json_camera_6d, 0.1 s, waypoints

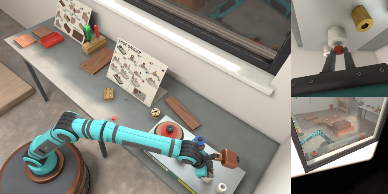R 312 360 1065, 59 58 57, 15 -77 63, 22. Base. Camera 1175, 2 -63 -77
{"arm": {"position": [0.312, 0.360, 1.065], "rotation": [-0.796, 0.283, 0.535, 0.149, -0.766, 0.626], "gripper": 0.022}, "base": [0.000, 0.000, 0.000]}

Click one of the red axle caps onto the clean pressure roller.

{"arm": {"position": [0.312, 0.367, 1.074], "rotation": [-0.799, 0.286, 0.529, 0.141, -0.766, 0.627], "gripper": 0.000}, "base": [0.000, 0.000, 0.000]}
